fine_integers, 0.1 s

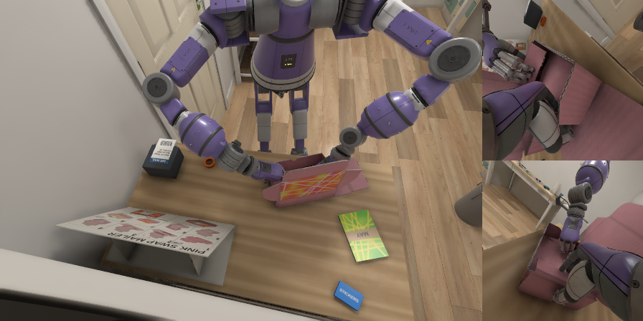R 427 -80 53, 6 15 -99, 5 99 15, 46, tips 14 22 126, 21 80 126, 4 87 125, -12 91 122. L 437 103 3, 46 17 -87, -7 98 16, 0, tips 25 -35 105, 20 -49 106, 6 -46 63, -10 -43 56. Base. Camera 813 -128 828, -53 -8 -84, 1 99 -10
42672,-7952,5324,771,30784,2347,4586,1364,2246,12647,2106,7954,12649,393,8710,12535,-1238,9053,12201,43739,10251,251,-372,26535,2349,0,2466,-3460,10498,1969,-4882,10621,638,-4585,6275,-994,-4325,5613,0,0,0

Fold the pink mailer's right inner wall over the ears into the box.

43262,-7466,5122,-1487,31311,2415,5700,1361,1701,12614,2006,8654,12549,393,9110,12536,-1238,9453,12201,43688,10327,-835,-330,26492,2289,0,2090,-5356,9556,2294,-3618,9680,656,-4487,6285,-995,-4318,5612,0,3,1
